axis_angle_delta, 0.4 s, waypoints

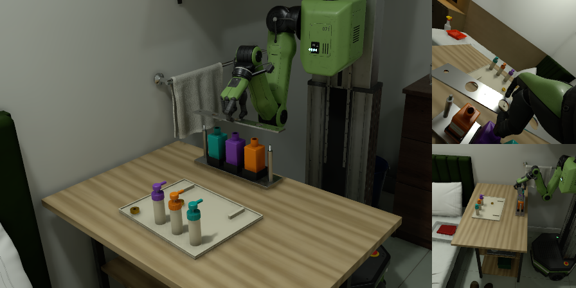R 443 -138 959, 11 5 -99, 99 1 11, 24, tips 18 20 108, 18 73 108, 6 45 63, -10 43 55. Base. Camera 1639 673 1505, -74 -55 -40, -58 81 -5

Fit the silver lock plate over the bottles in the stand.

position: 0.0 0.1 0.1; rotation: 0.35 0.56 0.75 0.3; gripper: 0.9; thumb: 0.0 2.0 -0.9; index: 0.2 -1.9 -1.0; ring: 0.0 0.0 0.0
base: 0.0 0.0 -1.1
